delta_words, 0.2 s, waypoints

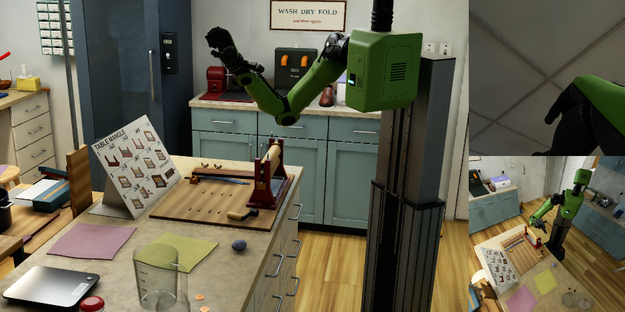R -69 258 1750, -48 -11 -87, -18 -96 22, 27, tips 14 18 124, 15 76 125, 6 43 74, -10 40 66. Base. Camera 889, 0 34 94, 100 1 0

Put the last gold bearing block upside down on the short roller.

R left 30 down 20 away 10 tipaway 2 cw 4 tipright 4 open 4t500497500i500503500m500500500r500500500 B500500501
